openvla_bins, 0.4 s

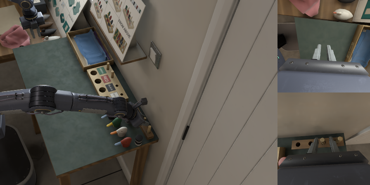R 27 130 1601, 49 31 81, 43 72 -54, 34. L -536 -301 1784, -3 61 79, 90 -33 28, 18. Base. Camera 1362, 11 -64 -76

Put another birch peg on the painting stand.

128 128 129 128 128 128 79 128 128 128 128 128 128 42 128 128 128
